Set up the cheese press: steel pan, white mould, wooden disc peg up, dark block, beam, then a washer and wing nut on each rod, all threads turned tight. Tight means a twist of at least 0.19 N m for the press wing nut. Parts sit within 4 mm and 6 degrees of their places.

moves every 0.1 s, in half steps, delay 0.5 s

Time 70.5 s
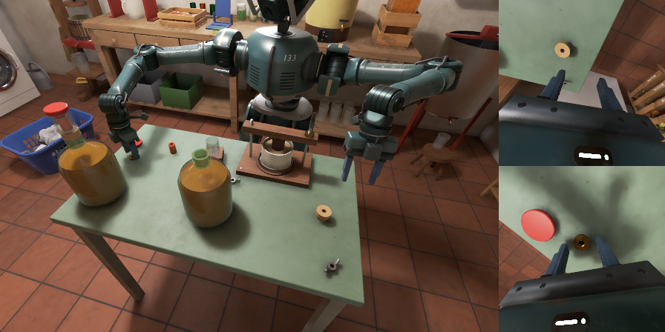C545 R390658426500600500576500435052e399594501 L572622361495597476598500481060e635573418

R500500500500500500460
R500500500500500500460
R500500500500500500460
hold
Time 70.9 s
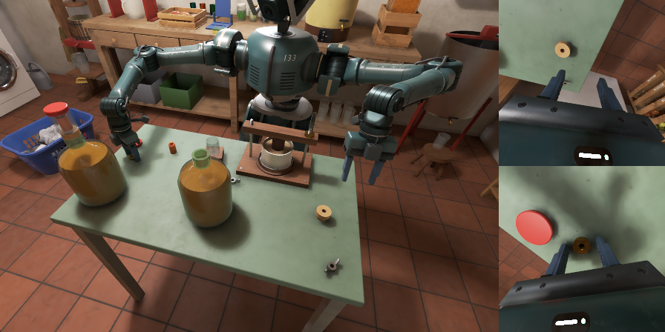C545 R390660426500600500576500435052e399595501 L572622361495597476598500481060e635573418

hold
hold
hold
R502480499e499488503
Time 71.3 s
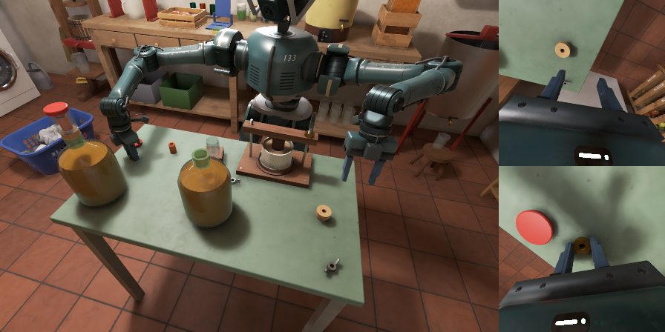C545 R390660426500600500576500436031e399595501 L572622361495597476598500481060e635573418

R509460499e498482501
R533448499e500480507
R563448501e499482503
R589442500
R605436499
R613434496
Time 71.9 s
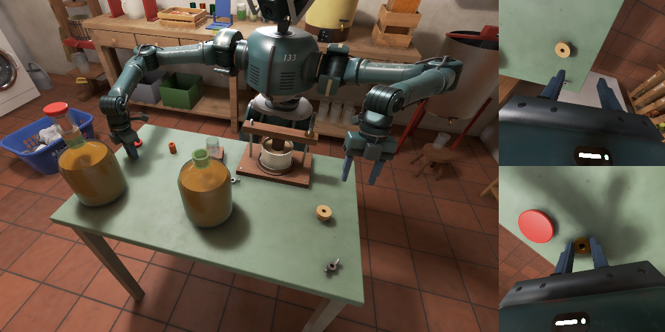C545 R390657426499600499576500435030e399594501 L571622361495597476598500481060e636573418

R615436495
R613436496
R615436495501500497500e514466457
R616440494e520462448
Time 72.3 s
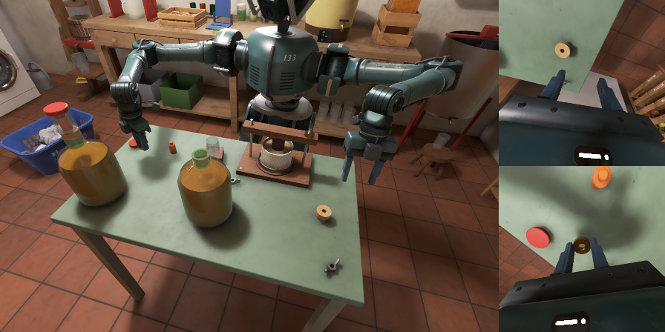C545 R405645426499600500576501435030e398590502 L572622361495597476598500481060e636573418

R618442493e528462438
R618444493e535462433
R618448493e542460430
R621454490499500498500e552462427
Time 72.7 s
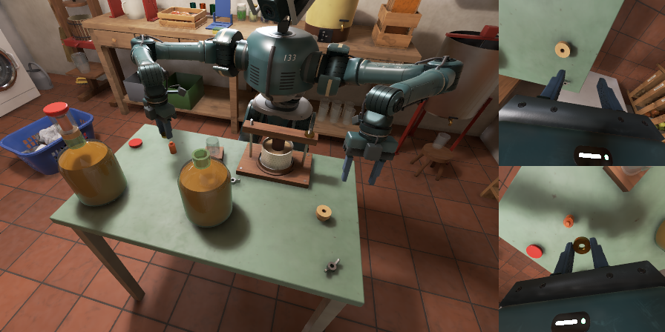C545 R430631426499600500576501435030e400585496 L572622361495597476598500481060e635573418

R623460489e561464425
R625468488e571464426
R622476488e577466431
R606488489e570476443
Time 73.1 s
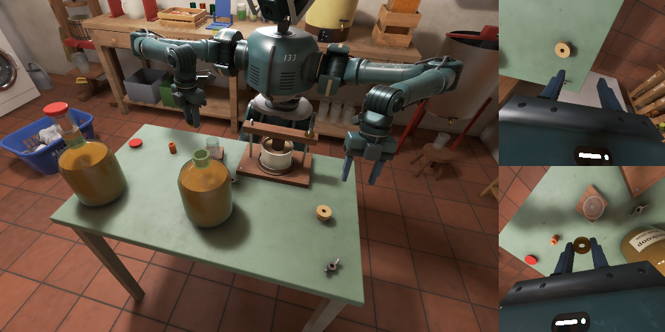C545 R456618425499600500576501435030e406576482 L572622361495597476598500481060e635573418

R583498490e557488456
R552502494e536494475
R525502498
hold
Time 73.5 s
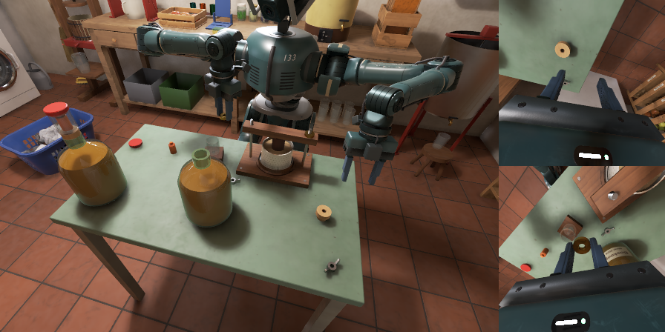C545 R484610422499600500576500435030e420568465 L572622361495597476598500481060e635573418

hold
hold
hold
hold
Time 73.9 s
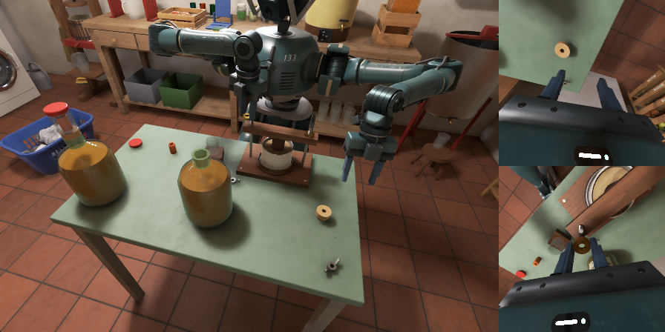C545 R499610421500600500576500435030e432564455 L572622361495597476598500481060e635573418

R511508512
R520514523
R517514518
R506510506
R500510500
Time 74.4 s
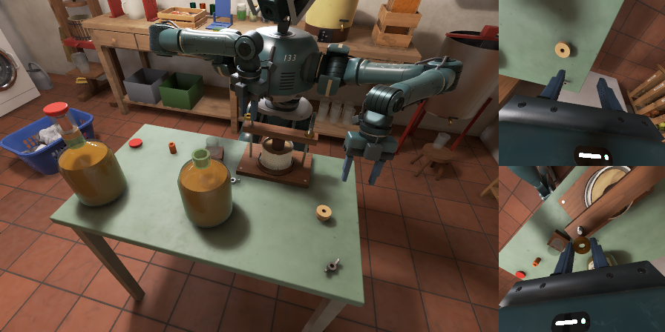C545 R500610421500600500576500435030e433564455 L572622361495597476598500481060e635573418

R498510501
R498510501
R500508500
hold
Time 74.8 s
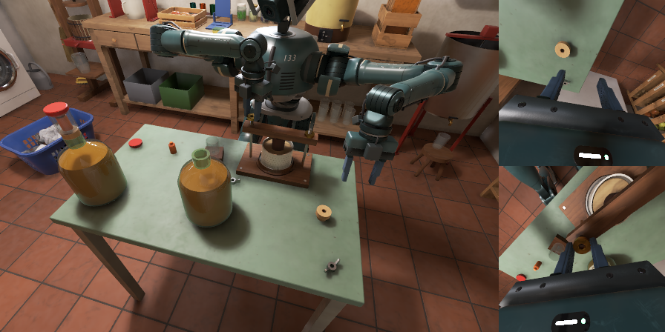C545 R503613424500600500576500435030e434564454 L572622361495597476598500481060e635573418

hold
R500500500
hold
R500502500
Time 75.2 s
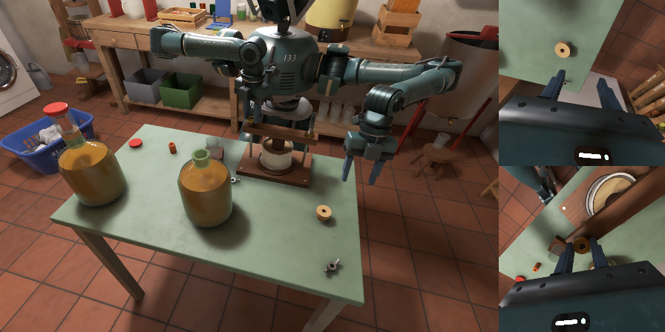C545 R502615424500600500576500435030e433565454 L572622361495597476598500481060e635573418

R500512500
R500520500
R500518500
R500512500500500500517
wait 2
R500500500
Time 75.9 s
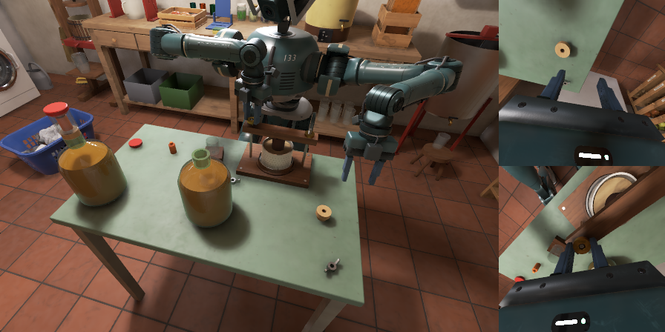C545 R502616424500600500576500435030e433566454 L572622361495597476598500481060e635573418

hold
hold
R500482500
R499464498
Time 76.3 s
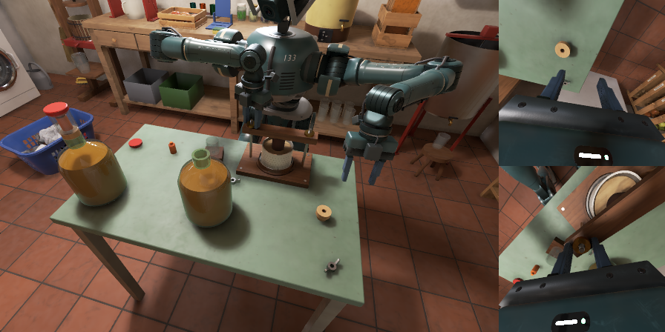C545 R502619424500600500576500435041e433568453 L572622361495597476598500481060e636573418

R489462488500502500500
R479474476498508501497
R466496453497518502500
R458520437496528505500
R459544431496538508500e503510493
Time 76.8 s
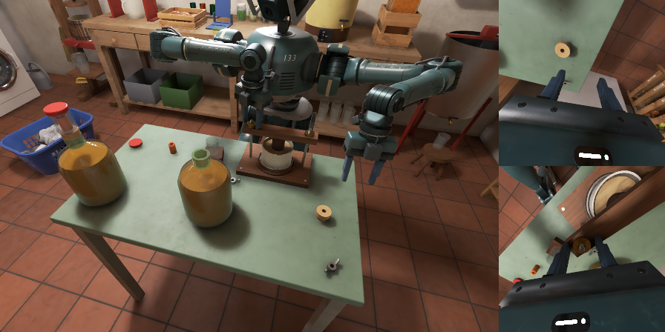C545 R502618424500600500576500435047e433567454 L572622361495597476598500481060e636573418

R466560436494546509500
R475570445494548509500
R479580451494548509500
R483584461496546508500
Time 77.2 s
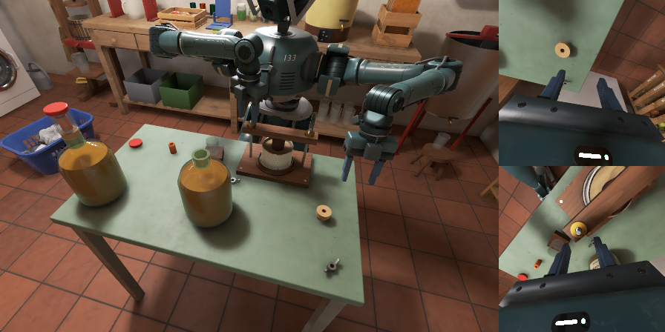C545 R498612418499600499572500430044e433565455 L572622361495597476598500481060e635573418

R486584468496540508500
R490572475497530507500
R494556484498520504500
R497534492498510501500
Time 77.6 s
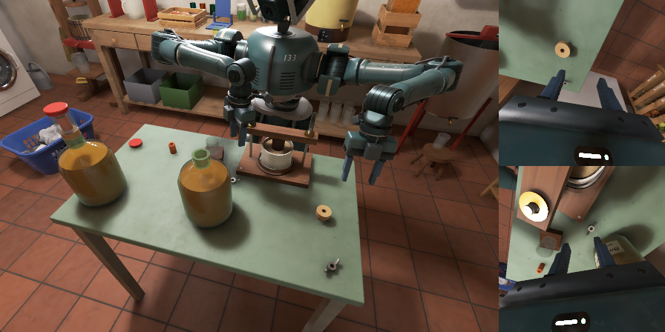C545 R490624404493600497545501411044e435569452 L572622361495597476598500481060e636573418

R498516497498504501500
R502506499
R503502501500500500500
R500500500
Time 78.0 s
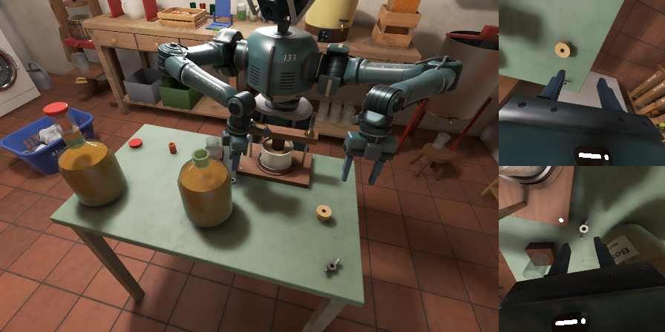C545 R487642397486599498517500401044e439577447 L572622361495597476598500481060e636573418

hold
hold
hold
R498518501
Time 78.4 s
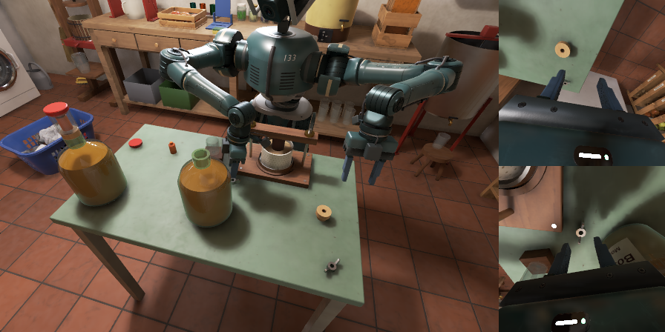C545 R487647395485599498511499401044e440579446 L572622361495597476598500481060e635573418

R497538502
R498542501
R500536500
R500530500
R500526500
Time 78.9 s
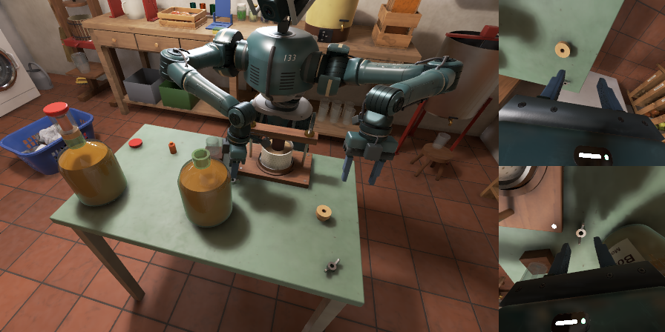C545 R487647395485599498511499401044e440580446 L572622361495597476598500481060e635573418

R500520500
R500512500
R500506500
hold
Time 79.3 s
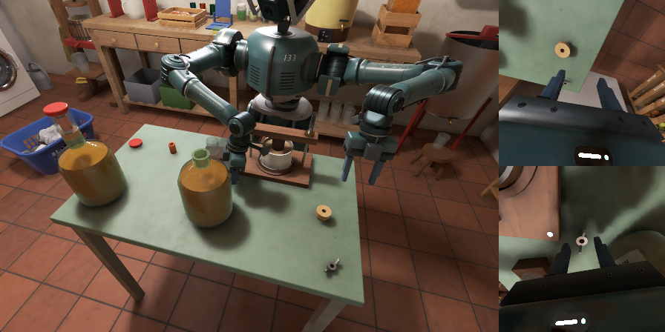C545 R486656396485599498511500401044e440584445 L572622361495597476598500481060e635573418

hold
R500500500501500502460
R500500500501500502460
R500500500500500500460
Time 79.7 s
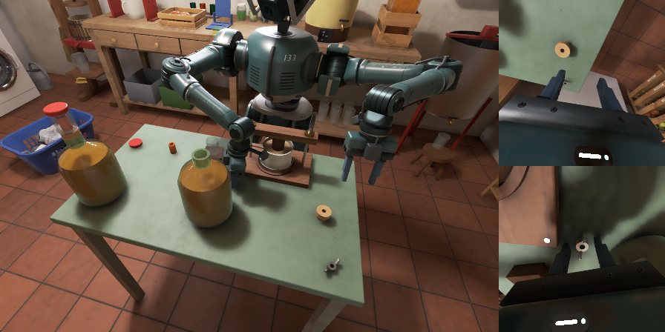C545 R486659396485599498511500401044e440586445 L572622361495597476598500481060e635573418

hold
hold
hold
hold
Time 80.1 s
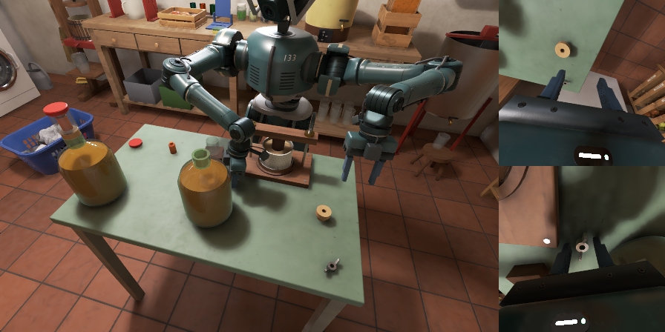C545 R487660396485599498511500401037e440586445 L572622361495597476598500481060e635573418

hold
R500480500
R500456500500498500500
R500428500500490500500
R501408502502482499500e495444513
R503396505502472499500e494440516
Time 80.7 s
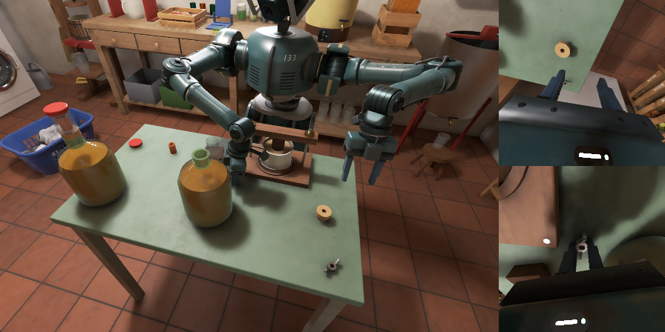C545 R486660396485599498511500401020e440586445 L572622361495597476598500481060e635573418

R505394511500464500500
R507396517500460500500
R508400523502458499500
R516408535500456500500
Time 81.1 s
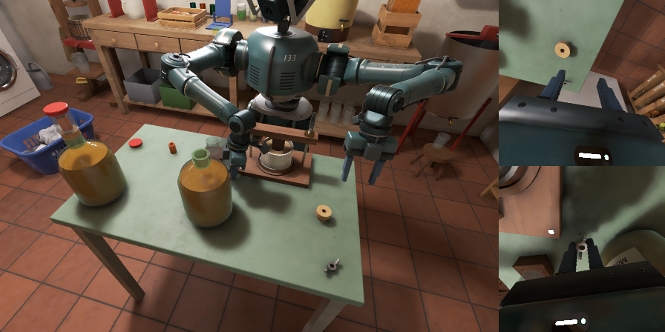C545 R486651396485599498515500401020e439582446 L572622361495597476598500481060e635573418

R521416549500458500500
R530436566500460500500
R535460577502466499500
R534484571503474501500
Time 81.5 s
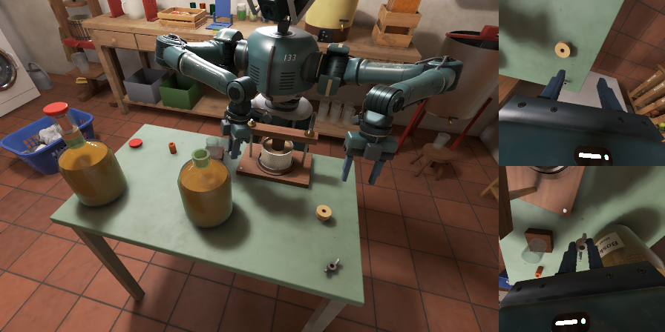C545 R487628398486599494539500408020e437570450 L572622361495597476598500481060e635573418

R526502557503484501500
R517508537
R508506519
R502504506500500500500
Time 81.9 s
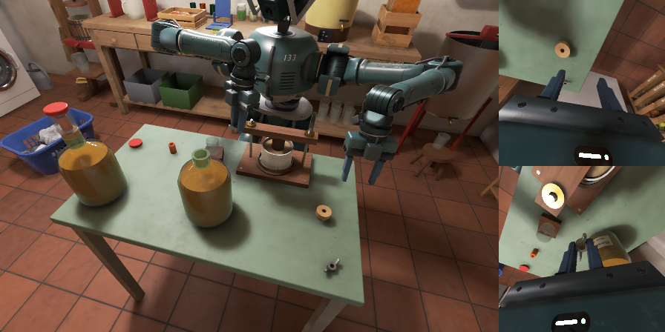C545 R492610409489599489567499425020e435561455 L572622361495597476598500481060e636573418

hold
hold
hold
hold
